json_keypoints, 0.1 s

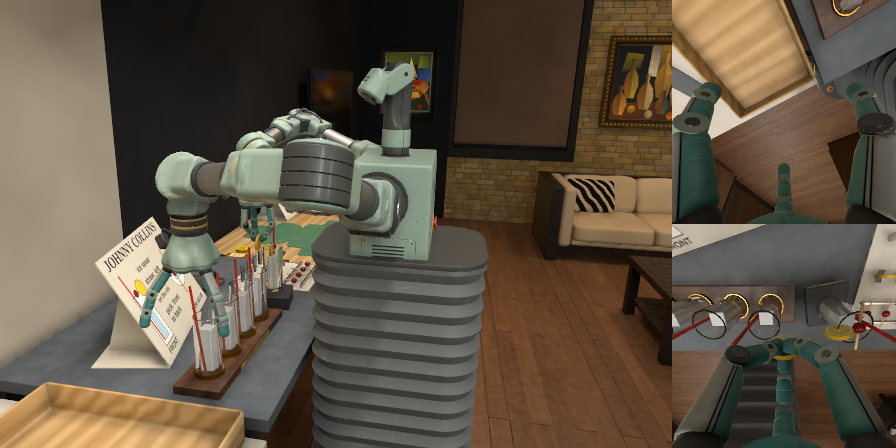R 409 -112 249, 0 0 -100, -51 -86 1, 3, tips 0 -8 146, 6 2 145, -12 7 147. L 320 440 271, 0 0 -100, 0 -100 0, 142, tips 0 82 147, 71 -41 147, -71 -41 147. Base. Camera -93 1225 670, 20 -94 -26, -98 -21 1
{"right": {"points": [409.6, -111.1, 368.8, 415.0, -101.9, 248.7, 403.5, -121.4, 248.8], "thumb": [0.0, -7.6, 146.0], "index": [6.3, 2.1, 145.4], "middle": [-11.9, 7.3, 146.9]}, "left": {"points": [320.2, 440.0, 391.4, 319.9, 358.7, 271.5, 319.9, 520.8, 271.2], "thumb": [0.0, 82.0, 146.6], "index": [71.1, -41.0, 146.5], "middle": [-71.1, -41.0, 146.5]}, "base": [0.0, 0.0, 0.000]}

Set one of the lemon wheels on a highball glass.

{"right": {"points": [406.9, -102.6, 347.6, 411.8, -93.6, 227.7, 401.6, -110.9, 227.6], "thumb": [0.0, -0.4, 141.4], "index": [-3.0, -1.4, 140.2], "middle": [0.1, -1.4, 139.7]}, "left": {"points": [320.0, 439.6, 391.6, 319.7, 358.3, 271.7, 319.6, 520.4, 271.5]}, "base": [0.1, 0.0, 0.000]}
